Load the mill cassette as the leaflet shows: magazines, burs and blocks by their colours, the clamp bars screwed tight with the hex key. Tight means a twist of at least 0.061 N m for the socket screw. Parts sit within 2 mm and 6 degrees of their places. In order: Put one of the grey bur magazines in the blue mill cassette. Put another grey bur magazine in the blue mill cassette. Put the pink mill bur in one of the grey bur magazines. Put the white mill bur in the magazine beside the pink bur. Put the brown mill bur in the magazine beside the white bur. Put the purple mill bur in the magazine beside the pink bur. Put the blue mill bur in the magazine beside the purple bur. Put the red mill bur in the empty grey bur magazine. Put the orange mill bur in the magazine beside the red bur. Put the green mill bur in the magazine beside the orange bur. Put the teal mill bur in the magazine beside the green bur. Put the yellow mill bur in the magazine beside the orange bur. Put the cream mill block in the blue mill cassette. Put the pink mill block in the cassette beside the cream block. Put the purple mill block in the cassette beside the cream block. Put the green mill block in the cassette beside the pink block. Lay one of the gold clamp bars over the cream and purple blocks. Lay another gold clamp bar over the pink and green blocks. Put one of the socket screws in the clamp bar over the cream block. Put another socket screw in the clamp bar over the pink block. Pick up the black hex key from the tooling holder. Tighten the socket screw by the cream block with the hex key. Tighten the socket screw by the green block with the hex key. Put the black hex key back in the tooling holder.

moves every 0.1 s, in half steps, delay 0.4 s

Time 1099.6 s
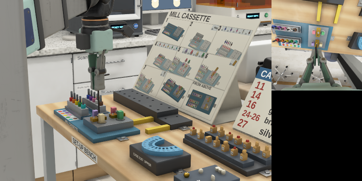C514 R478564520501600501571500429003e469511496

R498502500500352500500
R500500500500352500500
R500500500500354500500
R500500500500354500500
R500500500500354500500
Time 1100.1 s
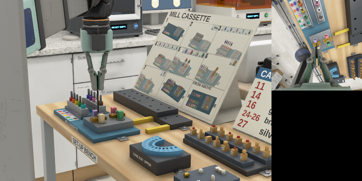C514 R478564520499600501595500530003e469511496

R500500500500352500500
R500502498500360500500
R500508498500400500500
R500512500500456500500
R500512500500532500500
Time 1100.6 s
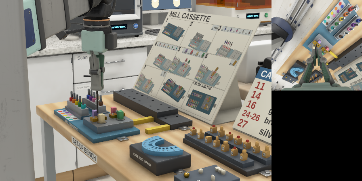C514 R478564520498600500507500600003e470511497

R500506500500594500500
R500506500500632500500
R500504500500648500500
R500504500500652500500
R500504502500652500500
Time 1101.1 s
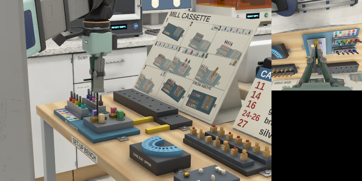C514 R478566520499600499467500594003e470512497

R500504502498652500500
R500504502498654500500
R500504500500654500500
R500504500500654500500
R500504500500654500500
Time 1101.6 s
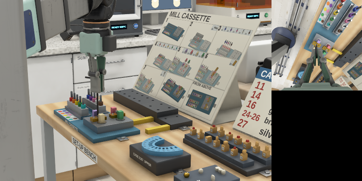C514 R478566520499600501567500574003e469512496

R500504500500654502500
R500504500500654500500
R500504500500652500500
R500504500500652500500
R500504500500654500500
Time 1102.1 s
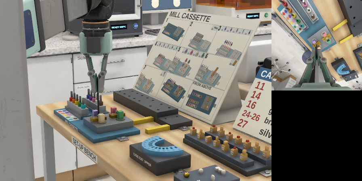C514 R478566520501600501596500472003e469512496

R500504500500654500500
R500504500500654500500
R500504500500652500500
R502504498500652500500
R500504498500652500500
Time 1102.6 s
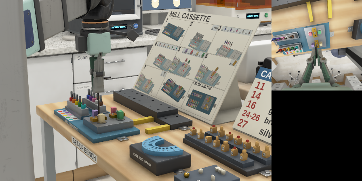C514 R478566520501600500516500401003e469512497

R500504498500654500500
R500504500500654500500
R500504500500644500500
R500504500500602500500
R498504500500554500500
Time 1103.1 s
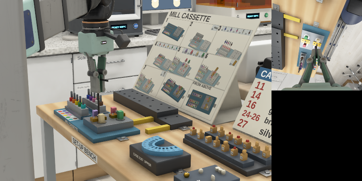C514 R478566520501600499418500442003e469512497

hold
hold
hold
R500504500
R500500500500492502500
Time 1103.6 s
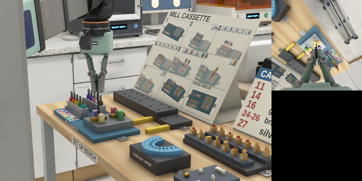C514 R478566520500600499401501517003e469512497

R500494500500476502500
R500490500500448500500
R500490500500414500500
R500494500500386500500
R500498500500372500500
R500500500500368500500
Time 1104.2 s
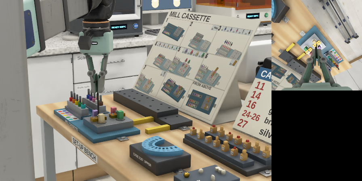C514 R478566520500600499401500513003e469512497

R500500500500368500500
R500500502500368500500
R500500502500368500500
R500500502500368500500
R500500500500368500500
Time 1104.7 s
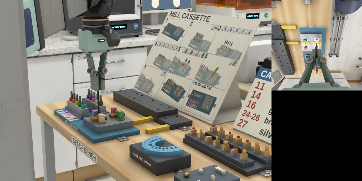C514 R478564520501600499427500432003e469511497

R500500500500368500500
R500502500500368500500
R500502500500368500500
R500502500500368500500
R500500500500368500500
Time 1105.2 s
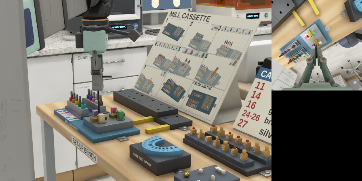C514 R478564520501600500516500401003e469511496

R500500500500368500500
R500504500500390500500
R500510500500432500500
R500512500500494500500
R500510500500558500500
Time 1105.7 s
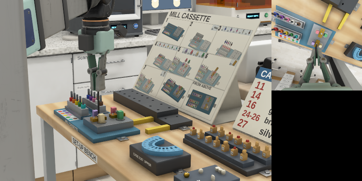C514 R478565520500600501591500458003e469511496

R500506500500602500500
R500506500500624500500
R500506500500608500500
R500506500500570500500
hold
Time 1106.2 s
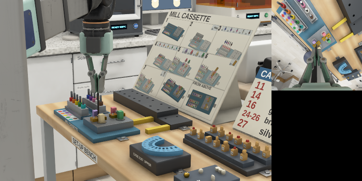C514 R478566520500600501597500475003e469512496

hold
hold
hold
R500506500498544500500
R500506500498588500500
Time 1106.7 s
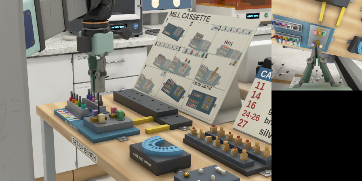C514 R478566520501600501569500428003e469512496

R500506500498622500500
R500506500500624500500
R500506498500590500500
R500506498500550500500
hold
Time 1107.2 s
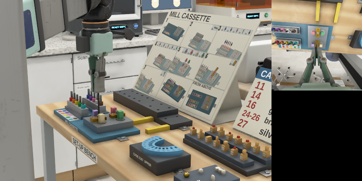C514 R478566520501600501544500410003e469512497

hold
hold
hold
R502506500498544500500
R502506500498588500500
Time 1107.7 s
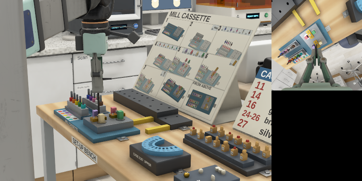C514 R478566520501600501497501400003e469512496

R500506500498620500500
R500506498500624500500
R500506498500590500500
R500506498500550500500
hold
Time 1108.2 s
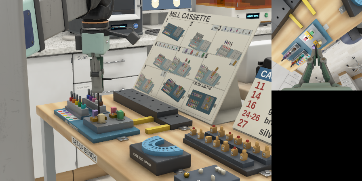C514 R478566520501600500468500405003e469512497

hold
hold
hold
R500506500498544500500
R500506500498588500500
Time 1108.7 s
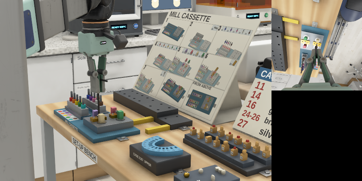C514 R478566520501600500427500432003e469512497

R500506500500622500500
R500506500500624500500
R500506498500590500500
R500506498498550500500
hold
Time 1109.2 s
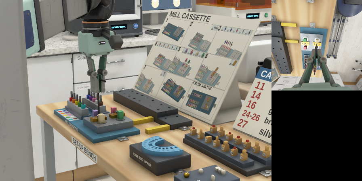C514 R478566520501600499410500456003e469512497

hold
hold
hold
R500498500500486500500
R500490500500464500500
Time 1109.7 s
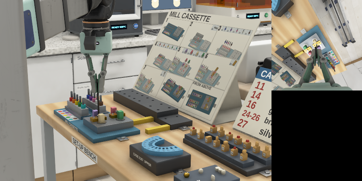C514 R478566520500600499400500503003e469512497

R500490500500426500500
R500492500500392500500
R500496500500368500500
R500498500500358500500
R500500500500356500500
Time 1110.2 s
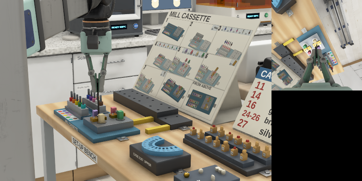C514 R478565520501600499401500485003e469511497

R500500500500356500500
R500502502500356500500
R500500502500356500500
R500500502500356500500
R500500500500356500500
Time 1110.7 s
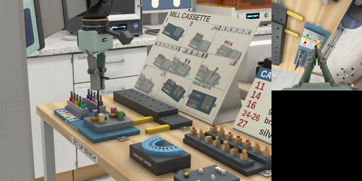C514 R478564520501600500451500413003e469511497

R500500500500356500500
R500502500500356500500
R500502500500356500500
R500502500500356500500
R498500500500356500500
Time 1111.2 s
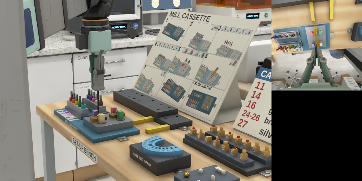C514 R478564520501600501562500421003e469511496

R498498500500364500500
R500490500500402500500
R500482500
R500484500
hold
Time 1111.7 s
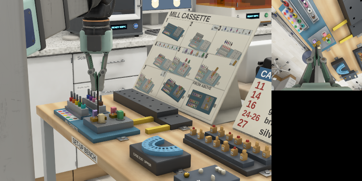C514 R478565520499600501599501515003e469511496

hold
hold
R500510500
R502520500
R502524500
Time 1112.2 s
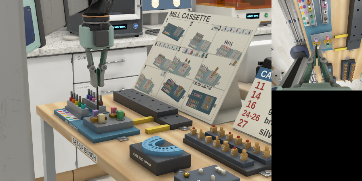C514 R478562520499600501593500537003e469509496

R500522500502508500500
R500514500502544500500
R500508500500584500500
R500506500500616500500
R502506500500622500500
R500506500500590500500
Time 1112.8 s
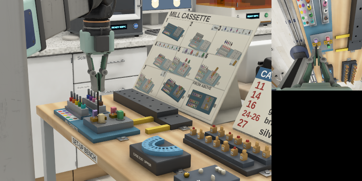C514 R478566520499600502594500534003e469512496

hold
hold
hold
hold
R500506500498544500500
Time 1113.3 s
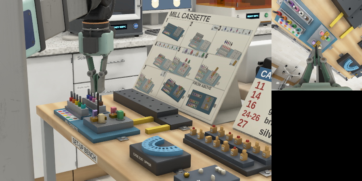C514 R478566520500600502593500464003e469512496

R502506500498588500500
R502506500500620500500
R502506500500624500500
R500506500500590500500
hold
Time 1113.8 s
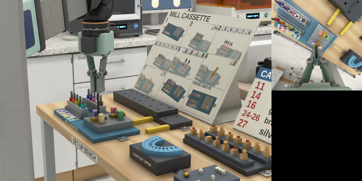C514 R478566520501600502586500450003e469512496

hold
hold
R500506500500502500500
hold
hold
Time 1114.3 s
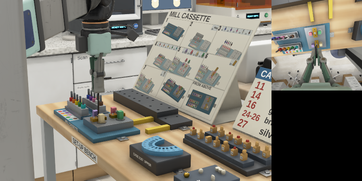C514 R478566520501600501538501408003e469512496

R500506500498544500500
R500506500498588500500
R500506500498620500500
R500506500500622500500
R500502500500590500500
hold
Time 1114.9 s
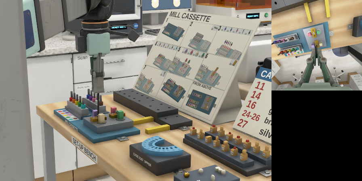C514 R478566520501600501517500401003e469512496

hold
hold
hold
R500502500500544500500
R500502500500588500500
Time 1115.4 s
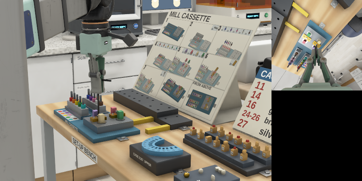C514 R478566520501600499461500408003e469513497

R500502500500622500500
R500502500500624498500
R500502500500590498500
hold
hold
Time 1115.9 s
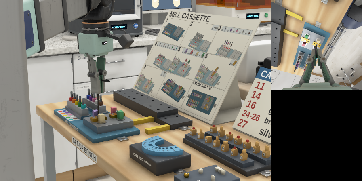C514 R478566520501600499428500430003e469513497

hold
hold
R502502502502472500500
R502498502502448500500
R502490502502450500500
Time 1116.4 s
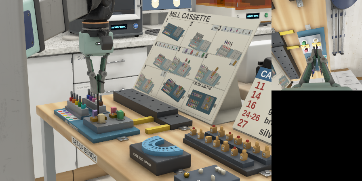C514 R478566520500600498407499462004e469513498

R500478500500462500500
R500474500500442500500
R502480500498406500500
R504488502498376502500
R506490503498364502500
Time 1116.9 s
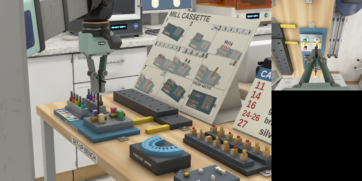C514 R478566520501600499418500442003e469512497

R509492505498360502500
R509492507498358502500
R511492507498358502500
R513492507498358504500
R513494507498358504500
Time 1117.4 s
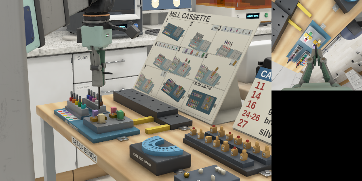C514 R479562520501600499491499400003e470509498

R515496508500358504500
R515496508500358502500
R517496508500358502500
R517496508500358502500
R517496510500358502500
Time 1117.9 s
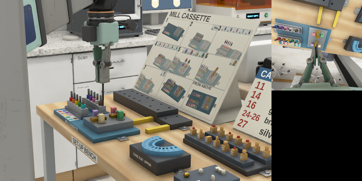C514 R481560522500600498582499443003e472507500

R515498510500358502500
R513498509500358502500
R513500509500358502500
R513502507500358502500
R513502507500358502500
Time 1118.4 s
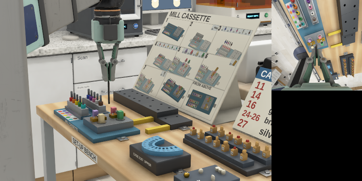C514 R485559524500600499591501542003e476507502

R513504507500358502500
R511504507500358502500
R509506505500358504500
R506506503500358504500
R504506502500366504500
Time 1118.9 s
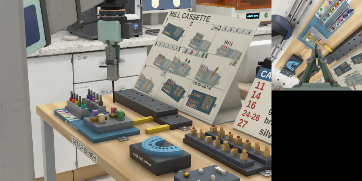C514 R488560525500600499508501600003e478507504

R502506500502404502500
R500506500
hold
R500502500500496500500
hold
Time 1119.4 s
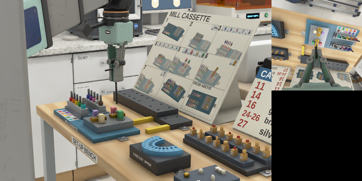C514 R489561526499600498422500562003e480508505

hold
hold
R500510500
R500518500
R500524500
R500522500500508500500
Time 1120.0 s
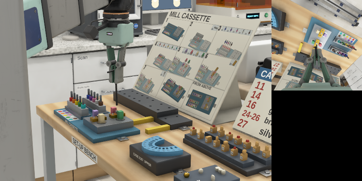C514 R489561526499600499417500556003e480508504

R500514500500546500500
R500508500500592500500
R500504500500624500500
R500504502500638500500
R500504502500642500500
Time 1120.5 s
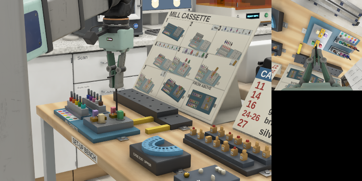C514 R489565526499600499422500562003e480512504

R500504502500644500500
R500502502500644500500
R500502502500644500500
R500502502500644500500
R500502500500644500500
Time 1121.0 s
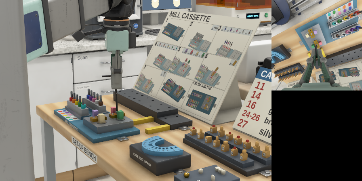C514 R489565526498600500507500600003e480512504

R500502500500642500500
R500502500500642500500
R500502500500642500500
R500502500500642500500
R502502500500642500500
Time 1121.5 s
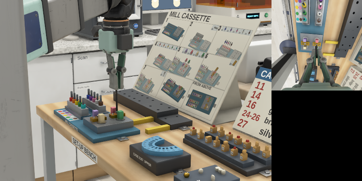C514 R489565526500600501591500542003e479512503

R502500500500642500500
R500500500500644500500
R500500500500644500500
R500500500502642500500
R500500500502642500500
